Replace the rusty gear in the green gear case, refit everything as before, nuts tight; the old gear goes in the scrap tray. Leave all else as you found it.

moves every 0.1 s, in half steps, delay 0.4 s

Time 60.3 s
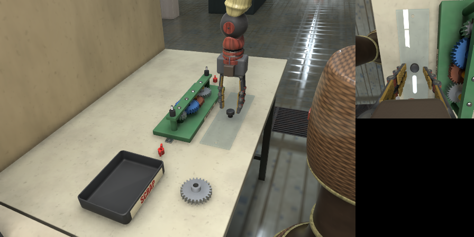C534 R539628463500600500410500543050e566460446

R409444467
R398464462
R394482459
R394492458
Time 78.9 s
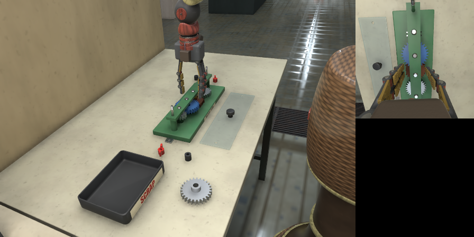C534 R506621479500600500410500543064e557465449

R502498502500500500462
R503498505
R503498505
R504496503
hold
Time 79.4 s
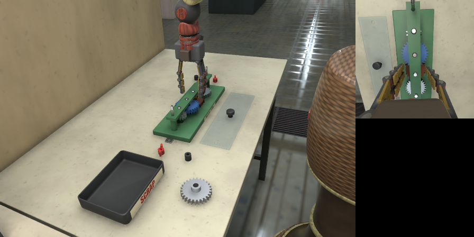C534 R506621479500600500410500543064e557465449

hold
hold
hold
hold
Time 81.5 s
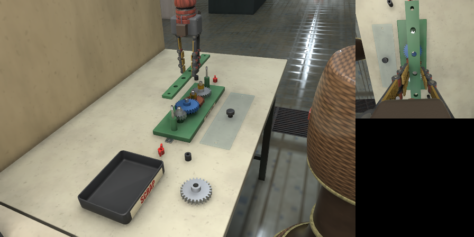C534 R503599481500600500410500543034e565453444

R432564533
R450586522
R473602513
R484604509
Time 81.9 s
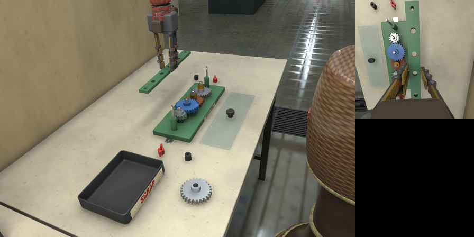C534 R483600490502600499410502543034e556462449

R495596505
R500584502
R502558500
R504534499
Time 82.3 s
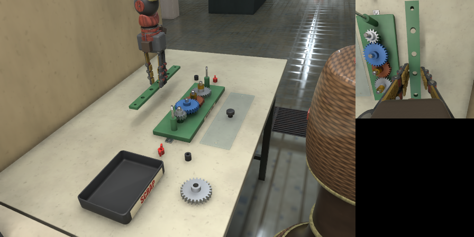C534 R473619495501600500410501543034e545480454

R504512499
R504504499
Re486516509
hold
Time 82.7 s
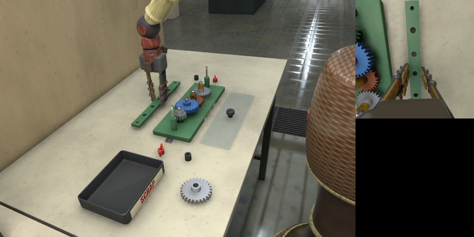C534 R472636495501600500410501543034e540494457

hold
hold
R504500501502500500540
R504502501502500500540
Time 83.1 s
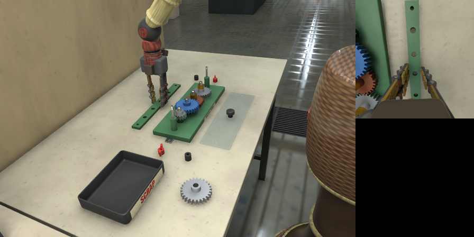C534 R472638495500600499410500543034e539496457

R504502501502500500540
R504502501500500500540
R502498498500500500540
R502496498500500500540
R504496499500500502540
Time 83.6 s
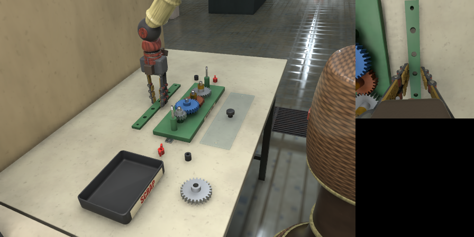C534 R472638495500600500410500543034e539496457

R504496499500500502540
R504496501500500500540
R502492500500500500535
R502476500
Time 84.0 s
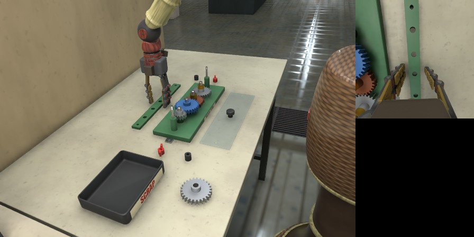C534 R472638495500600500410501543063e539496457

R504450499
R509416496500498500500
R517394489500496500500
R532390474500494500500
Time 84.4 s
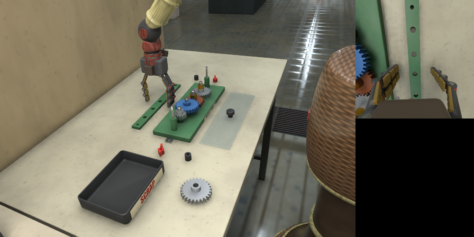C534 R472638495500600500410500543099e539496457

R552404456500492498500
R570434437500492498500
R583462427498492498500
R590488423498494498500
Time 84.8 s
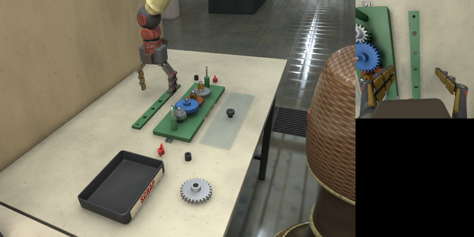C534 R473624494499600500409499542116e543484455

R587502426498494500500
R570528441498494500500
R549554459498494498500
R524576481
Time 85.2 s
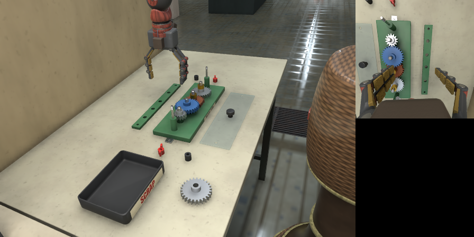C534 R486610483499600501407499537116e552466447

R509580494
R502562500
R502540500
R506520499
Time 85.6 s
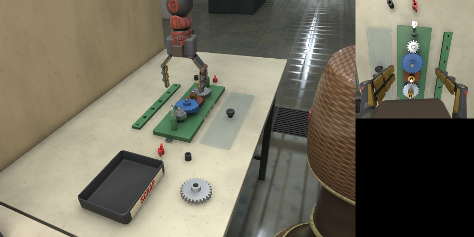C534 R500615470499600500406499533116e556461442

R504508499
R502500500
hold
hold
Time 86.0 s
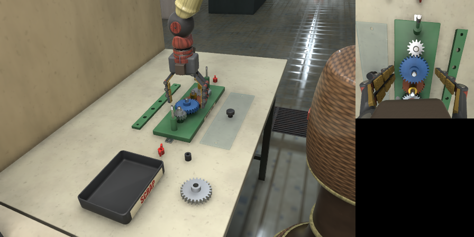C534 R500629470501600500405501533116e551470445

hold
R502498500500500500464
hold
hold
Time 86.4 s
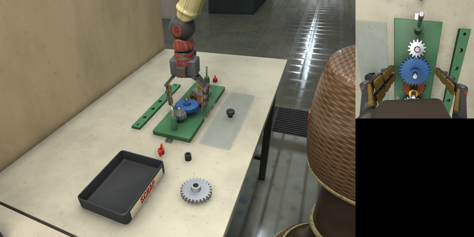C534 R501631469500600500405500533116e550472445

R502496500
hold
hold
hold
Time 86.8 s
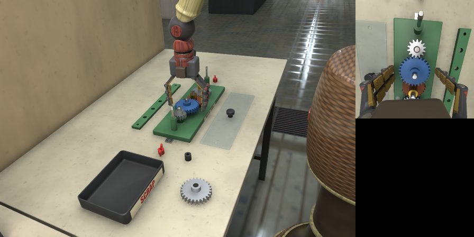C534 R500631470500600500405500533116e550472445

hold
hold
hold
hold
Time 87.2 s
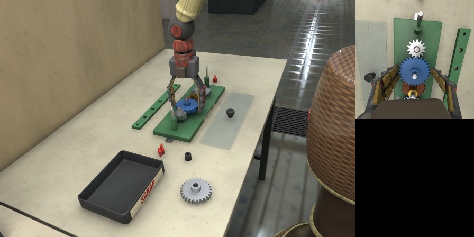C534 R500631470500600500405500533089e550472445

hold
hold
R502494500500500502490
R502478500
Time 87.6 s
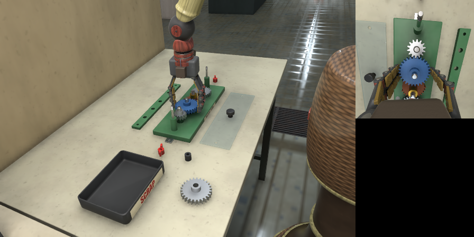C534 R500631470500600500405500533088e550472445

R502458500
R502434500
R502422500
R502416500
R498424500
R480438490
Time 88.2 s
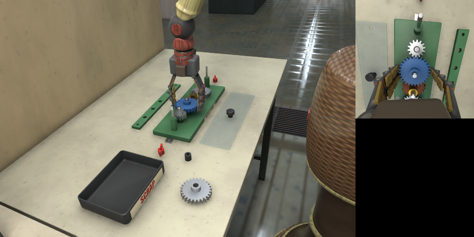C534 R500628470500600500405500533088e551470445

R457456479
R429470467
R411478459
R400482452
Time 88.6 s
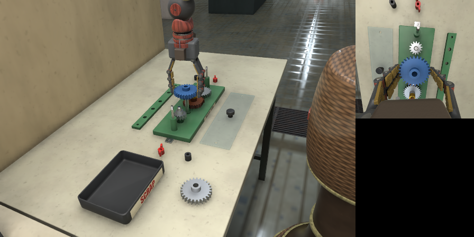C534 R500616469500600500405500533088e557460442

R402486451
R404488453500500502500
R404490453
R402492453
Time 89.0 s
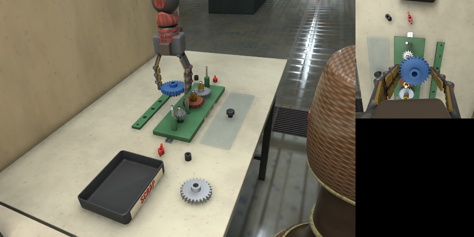C534 R487608463500600500406500533087e553461437

R404498453
R409516456
R424542464
R448574475
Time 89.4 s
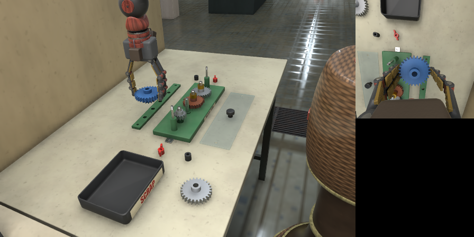C534 R466608454501600500406501533087e543469431

R470590488
R491588494
R500572498
R506546501
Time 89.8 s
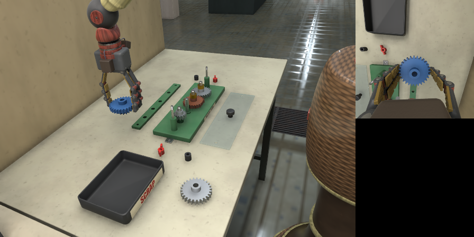C534 R447613445501600500406501533087e532483427

R506528501
R504510501
R504504501
hold
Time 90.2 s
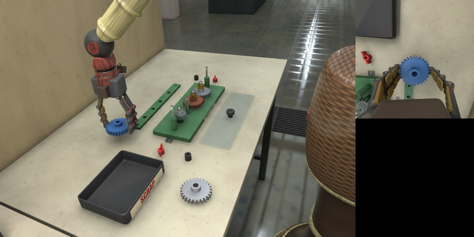C534 R443631443501600500406501533087e526498426

hold
hold
R504498501500500500513
hold
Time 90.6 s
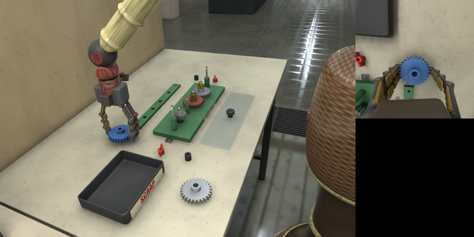C534 R443637443500600500406500533088e525502426

hold
hold
hold
hold
R504486499
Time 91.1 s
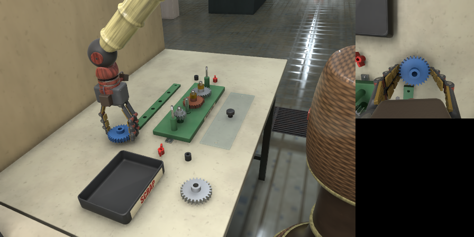C534 R443637443500600500406500533088e525502427

R504464499
R502434500
R504406501
R518398510
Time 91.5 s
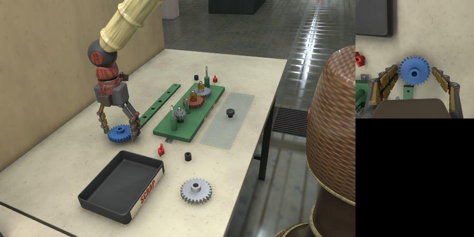C534 R443637443500600500406500533101e525503427

R540406523500502500500
R567430541500504500500
R585450552500504500500
R598472561498506498500
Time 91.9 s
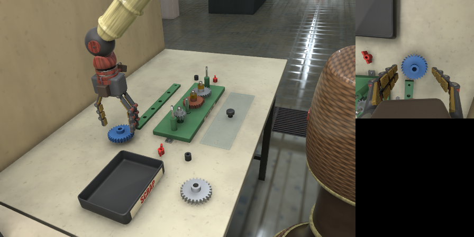C534 R443626443500600500406500533101e528494426

R601484564498506498500
R603492564500506498500
R603496562
R603496562500504498500
